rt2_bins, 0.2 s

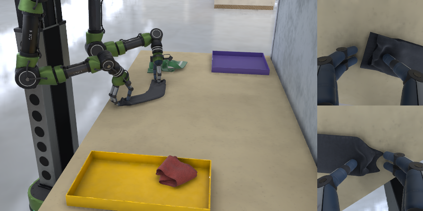R 304 16 822, 2 3 -100, -44 -90 -4, 51, tips 0 -34 145, 12 33 147, -12 34 147. L 350 360 819, 3 -3 -100, 51 -86 4, 49, tips 0 34 145, 12 -32 147, -12 -32 147. Base. Camera 1097 -1425 1571, -35 83 -43, 92 38 0

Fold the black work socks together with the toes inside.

0 129 129 127 128 128 128 172 128 130 128 128 126 128 128 126 128 129 126 127 128 128 128 176 128 126 128 128 130 128 128 130 128 128 128 128
